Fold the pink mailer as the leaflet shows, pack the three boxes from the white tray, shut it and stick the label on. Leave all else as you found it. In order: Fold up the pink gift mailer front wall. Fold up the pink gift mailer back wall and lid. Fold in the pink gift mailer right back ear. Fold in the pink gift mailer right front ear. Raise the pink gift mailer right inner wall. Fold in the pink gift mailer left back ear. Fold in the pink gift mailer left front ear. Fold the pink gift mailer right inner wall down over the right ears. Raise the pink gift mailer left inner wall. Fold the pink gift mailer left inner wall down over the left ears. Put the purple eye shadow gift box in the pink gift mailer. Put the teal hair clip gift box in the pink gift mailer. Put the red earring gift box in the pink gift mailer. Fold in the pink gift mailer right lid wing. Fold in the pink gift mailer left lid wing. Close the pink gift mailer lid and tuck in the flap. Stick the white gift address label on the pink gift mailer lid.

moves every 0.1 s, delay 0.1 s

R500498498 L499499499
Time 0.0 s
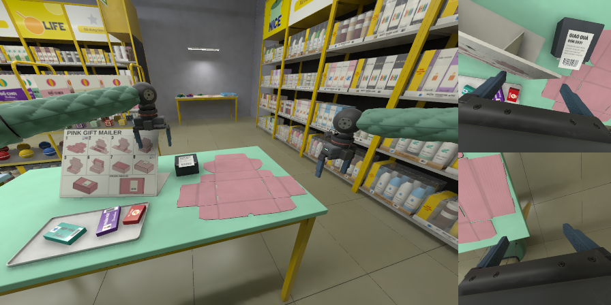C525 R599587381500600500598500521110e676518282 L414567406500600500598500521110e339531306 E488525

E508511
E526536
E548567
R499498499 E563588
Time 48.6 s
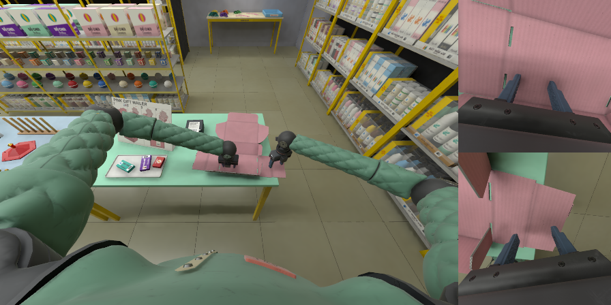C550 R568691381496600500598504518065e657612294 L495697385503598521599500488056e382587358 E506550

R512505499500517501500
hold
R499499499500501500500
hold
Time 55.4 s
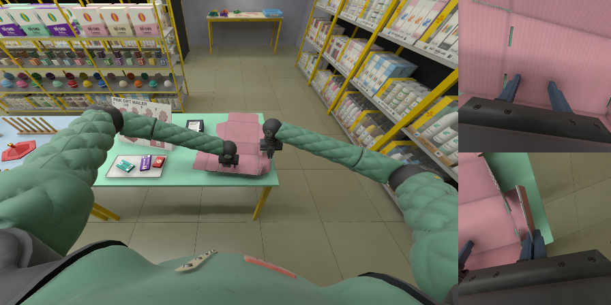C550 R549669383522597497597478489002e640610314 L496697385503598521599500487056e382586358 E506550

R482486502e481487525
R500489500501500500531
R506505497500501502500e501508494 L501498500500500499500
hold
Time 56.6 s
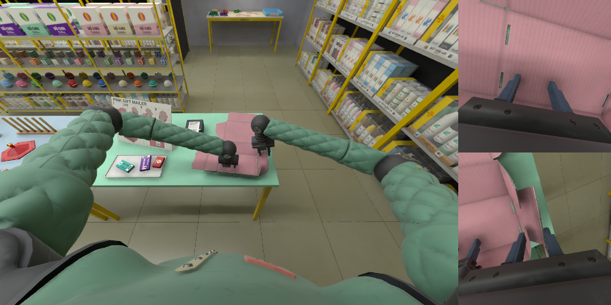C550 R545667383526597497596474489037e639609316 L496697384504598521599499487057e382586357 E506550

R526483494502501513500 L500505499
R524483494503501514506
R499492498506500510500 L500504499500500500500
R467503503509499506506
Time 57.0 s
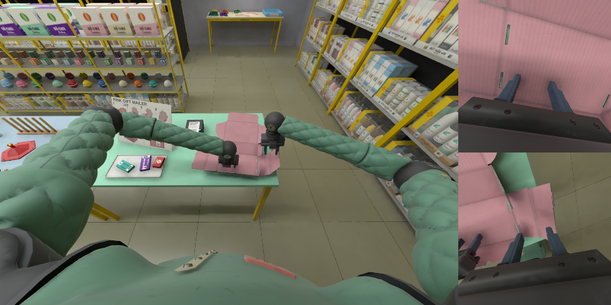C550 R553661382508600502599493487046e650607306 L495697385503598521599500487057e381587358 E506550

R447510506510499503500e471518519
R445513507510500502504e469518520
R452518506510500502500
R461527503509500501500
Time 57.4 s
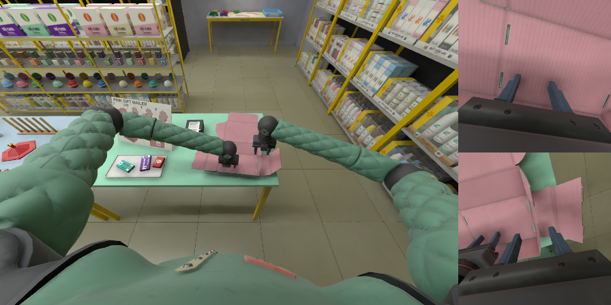C550 R533667384504599516599498487056e640614312 L496697384503598521599500488056e383587357 E506550

R477537501506500501500
R489547500
R499550500e490519494
R499547499e490516495
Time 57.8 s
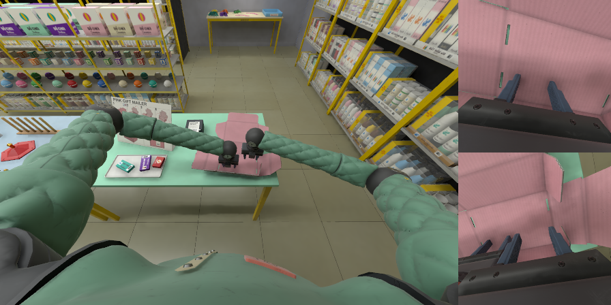C550 R527685385503598520599500487056e633623310 L496697384503598521599500487056e382587357 E506550

R498536499e490513497
R497523499 L497502500500500499492
R496514500 L486491503497500499500
R496512499 L471479506494501499474
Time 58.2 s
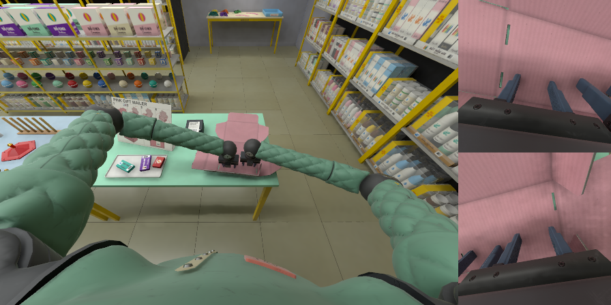C550 R525696385503598520599500487056e631627309 L495697384503598520599500487050e380586357 E506550

R497507499 L460476510490502498500e468478490
L455484513487504496488e467482487
L455491518489512494500e467487484
L458494520495522491492e468491482
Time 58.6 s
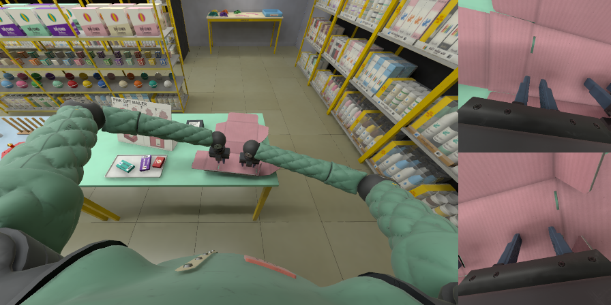C550 R525697386503598521599500487056e630628310 L479690389507600506598494483018e365577351 E506550

L462496521501529489500
L467497519504532488497
L471497518505533488500
L474497518506532488495
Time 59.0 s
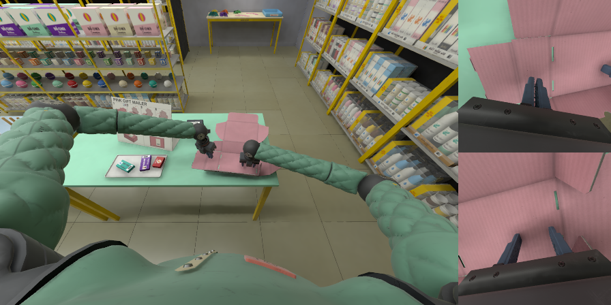C550 R525697386503598521599500487056e631628309 L464688398524597500582480446004e352576342 E506550

L478499521508532488500
L485500525511532487500e495514492
L493502527512532486500e502520496
L499502530513531485500e507526498
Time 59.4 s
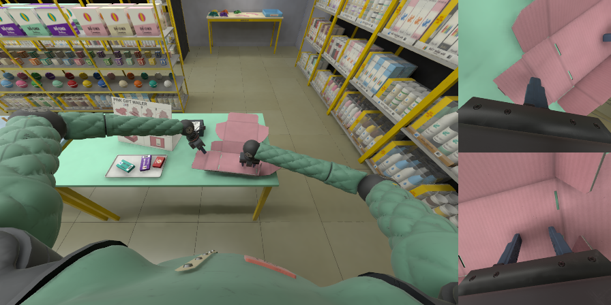C550 R525697386503598521599500487056e631628310 L456689407540592497546477414000e348580337 E506550

L503503532514530485500e513531501
L504503535515530486500e520532506
L510500540515526491500e530527515
L516498543513521496500e538520522
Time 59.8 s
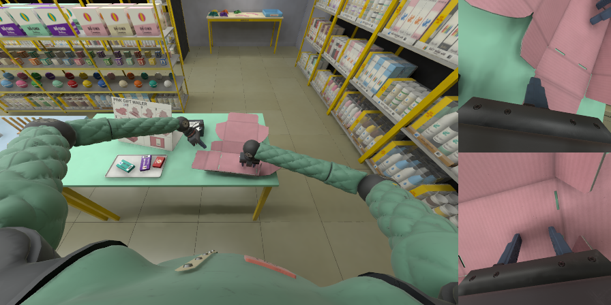C550 R525697386503598521599500487056e631628309 L457690421556583493502490401000e354591338 E506550

L514496531509513499500
L506498511
hold
hold
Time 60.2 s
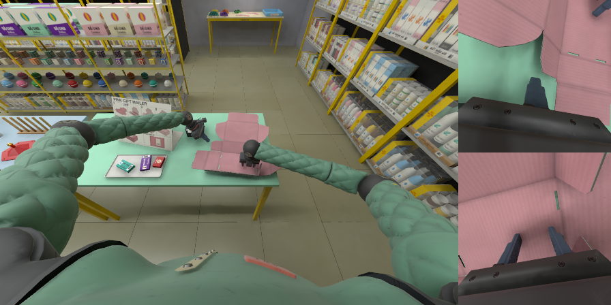C550 R525697385503598520599500487056e630628309 L460690431556582492487500401000e359593342 E506550

hold
hold
L502499500
hold
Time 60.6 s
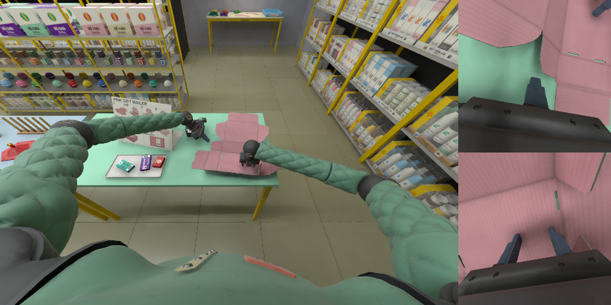C550 R525697386503598521599500487056e631628309 L461690431556582493487500401000e360593342 E506550

hold
hold
L509503501
L518508503500500499500
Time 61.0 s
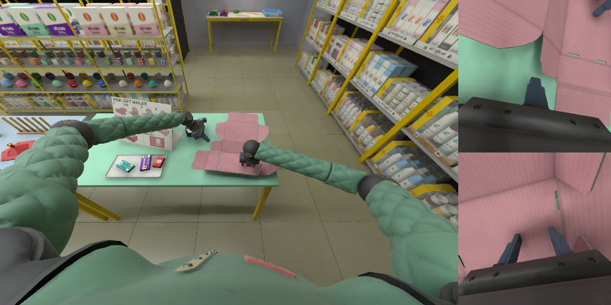C550 R525697386503598521599500487056e631628309 L462690432556582493487500401000e361593343 E506550

L527512504
L526511503500500498500e527514512
L518499490
L504486475
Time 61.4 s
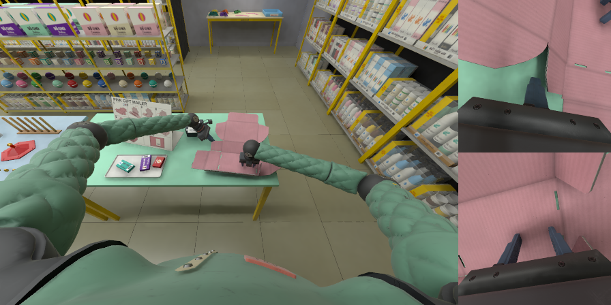C550 R525697385503598520599500487056e630628309 L471693430558581493487500401000e366597345 E506550

R499507498 L498476468504498500500
L501477466507498500500
L507484467512496503500e479482491
L511489469515495506500e486476498
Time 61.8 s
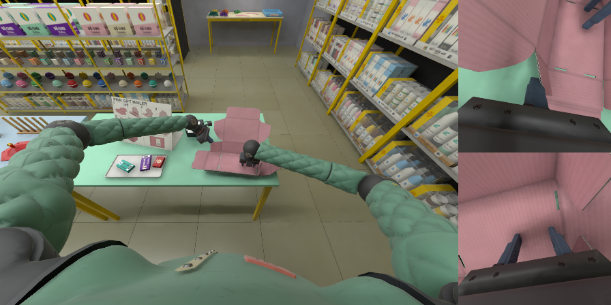C550 R526697386503598521599500488056e631628309 L472685418556583506492512401000e355589340 E506550

L514493473516495509500e499470509
L516496478515496512500e509475515
L519496485513496515500
L523498489511495519500
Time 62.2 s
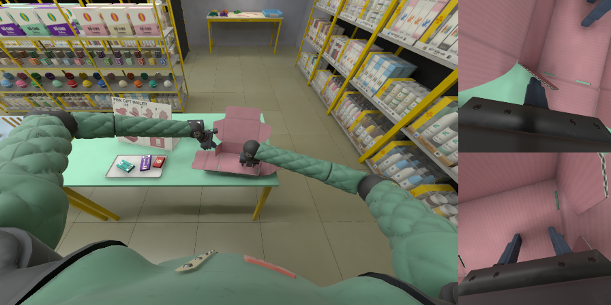C550 R525697386503598521599500487056e631628310 L479684410540588526494531405000e355579344 E506550

L527499496509495521500
L533503500504496520500
L532508505498498517500
L530514509495499514500e559503530
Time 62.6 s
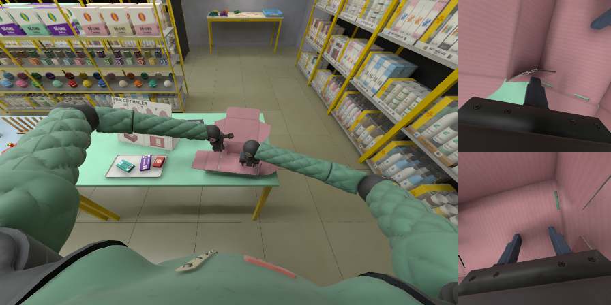C550 R525697386503598521599500487056e630628310 L491686411515594530489532406000e372580355 E506550

L514509507495499509500e539500519
L489493498496500501500
L463483493497500496500
L450486496498501495500
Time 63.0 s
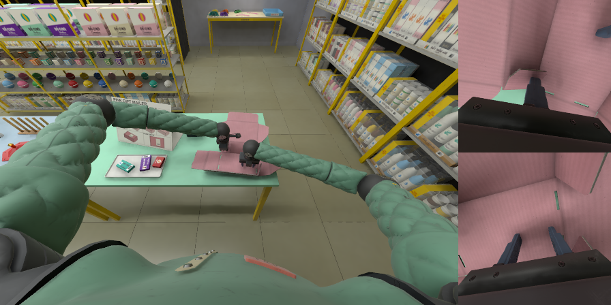C550 R524697385503598521599500487056e629628309 L487685411513596526489527404000e373577355 E506550

L452493493497501497500e465494481
L462494478495500501500e473491485
L471492462493500505500e478489488
L476490453493500506500e481490489
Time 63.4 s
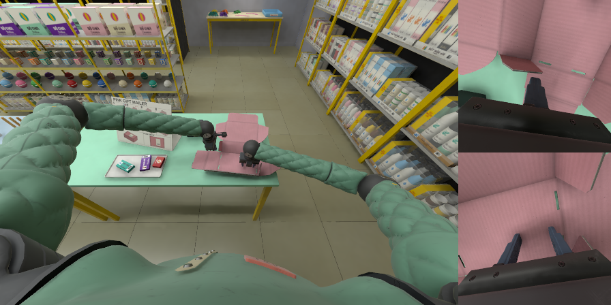C550 R525697386503598521599500488056e631628309 L470682401511598519488520403000e359573348 E506550

L477489451493500507500e484491490
L477489450493500507500e485492490
L479491450492500507500e487494491
L482495448492500506500e488497491
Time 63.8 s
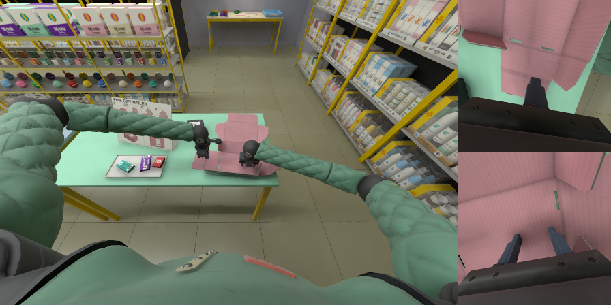C550 R525697386503598521599500487056e631628310 L461678383504599510487511401000e351569342 E506550

L488501449492500504500e491500493
L494509450493500503500
L502519460494500502500
L510532478
